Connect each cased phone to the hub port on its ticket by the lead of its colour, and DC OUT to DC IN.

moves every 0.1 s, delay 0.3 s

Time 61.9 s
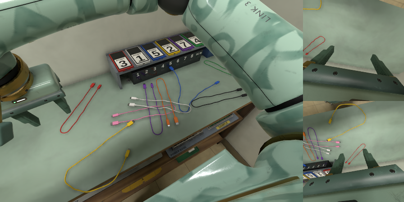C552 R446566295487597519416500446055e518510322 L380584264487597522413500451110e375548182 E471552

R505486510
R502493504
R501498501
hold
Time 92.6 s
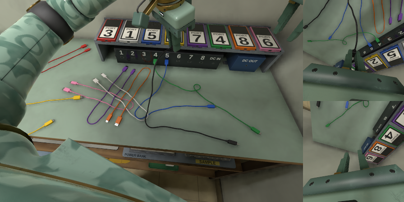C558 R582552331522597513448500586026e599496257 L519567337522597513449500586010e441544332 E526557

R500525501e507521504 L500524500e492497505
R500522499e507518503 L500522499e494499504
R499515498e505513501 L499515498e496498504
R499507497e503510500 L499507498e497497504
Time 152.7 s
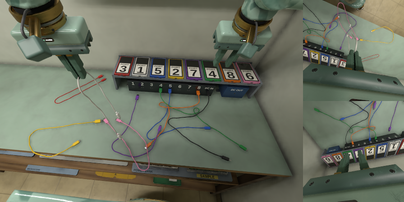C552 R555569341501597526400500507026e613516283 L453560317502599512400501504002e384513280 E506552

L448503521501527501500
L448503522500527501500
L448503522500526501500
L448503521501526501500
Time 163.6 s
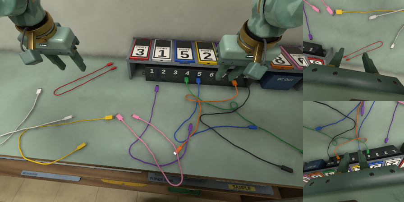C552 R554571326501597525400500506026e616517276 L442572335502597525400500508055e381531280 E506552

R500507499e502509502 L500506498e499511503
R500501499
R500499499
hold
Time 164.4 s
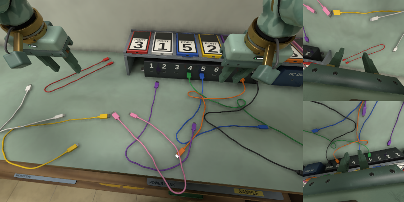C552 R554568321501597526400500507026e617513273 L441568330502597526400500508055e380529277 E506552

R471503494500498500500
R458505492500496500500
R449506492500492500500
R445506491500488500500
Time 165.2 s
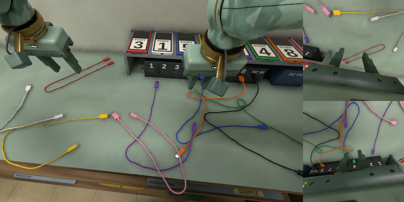C552 R526571316498597525400500492026e595510287 L441568330502597526400500508055e380529277 E506552

R444513491501474501500
R445515492500475501500e459526515
R448519494500479500500e459529512
R453523496501483500500e461527508
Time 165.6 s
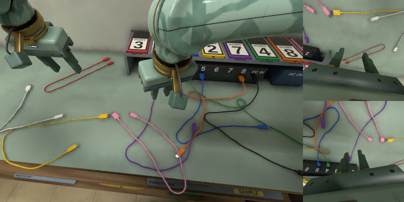C552 R501576312489597523410500456026e577517295 L441568330502597526400500508055e380529277 E506552

R463523498501489501500
R474522500500495501500
R486516501
R494510501
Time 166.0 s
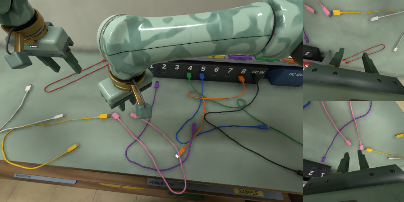C552 R478587309483597518427500431026e560528299 L441568330502597526400500508055e380529277 E506552

R498504501
hold
hold
hold
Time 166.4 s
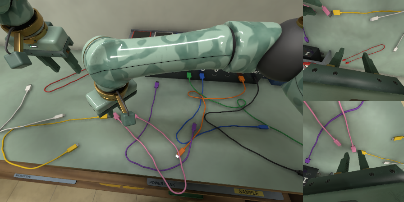C552 R474592309482597518428500430026e556532299 L441568330502597526400500508055e380529277 E506552

R500506500
R500514501501499500500
R499521503
R498524503
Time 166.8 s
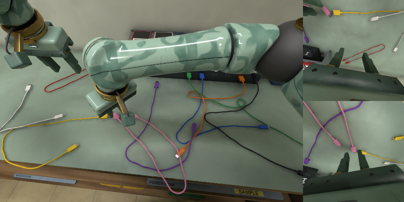C552 R474594310482597518429500430026e556532299 L441568330502597526400500508055e380529277 E506552

R498518502
R498510501
R499504500
R499503500500500501475
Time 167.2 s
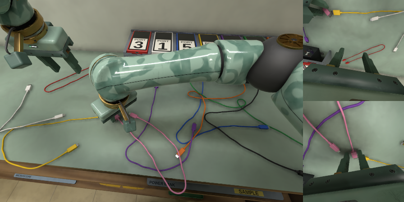C552 R473602311482597519429500430026e555539299 L441568330502597526400500508055e380529277 E506552

hold
R501503501
hold
hold
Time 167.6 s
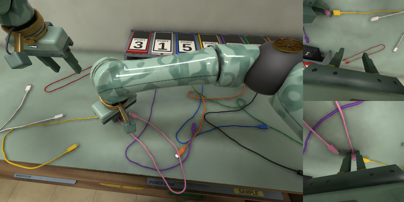C552 R472602311481596519429500429015e555539299 L441568330502597526400500508055e380529278 E506552

hold
R502502499
R505501496
R510498491
R514494488
R518486490
R523479494500501499500
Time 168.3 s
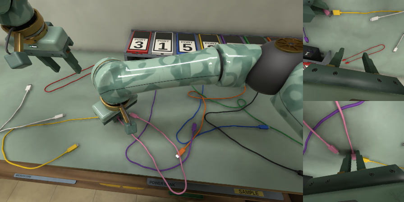C552 R474602310481596519429500429015e557539299 L441568330502597526400500508055e380529277 E506552

R532475500500505499500
R541474506499509500500
R548478511499513500500
R551482514499517499500
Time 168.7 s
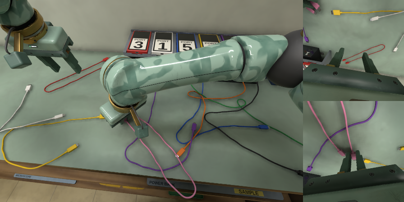C552 R485594307482596520427500432015e567531299 L441568330502597526400500508055e380529277 E506552

R553487517499520499500
R554490519499521499500e541492485
R555493520499521499500
R554495520500521499500
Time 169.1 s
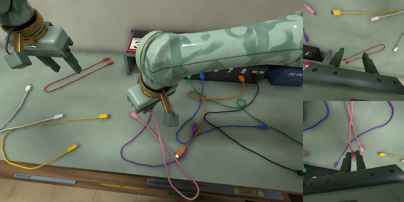C552 R504587312486597522415499448015e586524295 L441568330502597526400500508055e380529277 E506552

R553498521500521499500
R553500523500520500500
R552502525500517500500
R550505526499514500500
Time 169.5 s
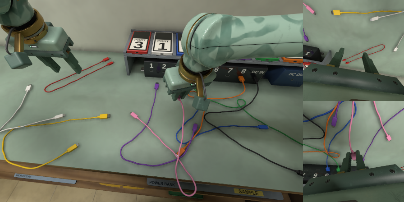C552 R527584322494597524403500477015e602522287 L441568330502597526400500508055e380529277 E506552

R545510527499511499500
R540513527500508499500
R531514525
R520513521501501500500
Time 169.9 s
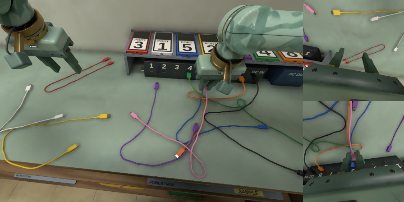C552 R550586334500597524400499502015e611526282 L441568330502597526400500508055e380529277 E506552

R510509514
R504506508
hold
hold
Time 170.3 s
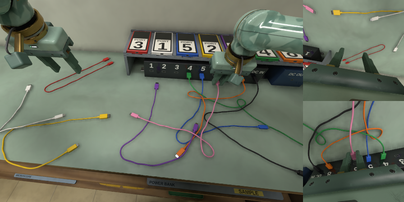C552 R562593344501597524400500508015e613531281 L441568330502597526400500508055e380529277 E506552

hold
hold
hold
hold
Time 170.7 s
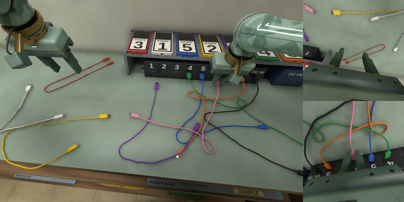C552 R562594345501597524400500507015e613531281 L441568330502597526400500508055e380529277 E506552

hold
R500500503
R500501506501500500500
R500501507502501499500
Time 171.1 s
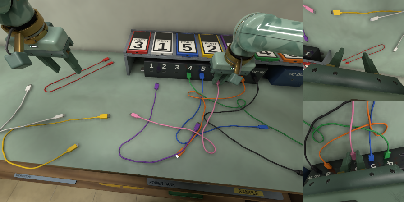C552 R562594345501597524400500507015e613531281 L441568330502597526400500508055e380529277 E506552

R500501509
R501501510501500500500
R501500510502500500500
R501500509502500500500
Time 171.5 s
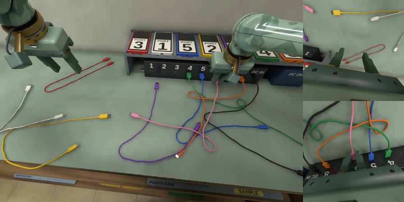C552 R562594348502597525400500508015e611532283 L441568330502597526400500508055e380529277 E506552

R502500511503500500500
R502500512505500500500
R502500513506500499500
R502500509503500499500
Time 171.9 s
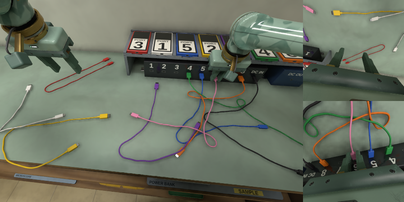C552 R562595352502597526400500508015e609533285 L441568331502597526400500508055e380529278 E506552

R501499509500501500500
R501499506499501500500
R501499502499500500500
hold
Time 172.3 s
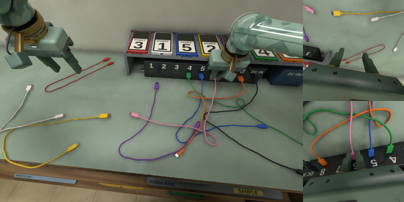C552 R562595353502596527400500508015e609533285 L441568331502597526400500508055e380529278 E506552

R500499502
hold
hold
R500499501
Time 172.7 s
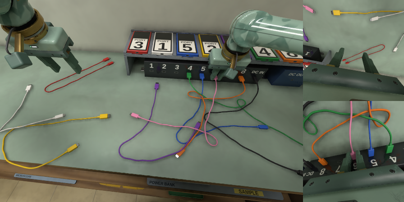C552 R562594352502597525400501508015e609533285 L441568330502597526400500508055e380529278 E506552

R500500499
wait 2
R500499499499500501511
hold
R500499499500500500500
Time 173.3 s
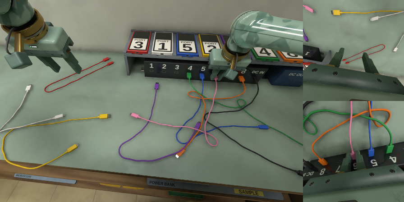C552 R562594352502597525400501508015e609533284 L441568330502597526400500508055e380529277 E506552

hold
R499499499500500500496
R497494496
R493487493500499500500
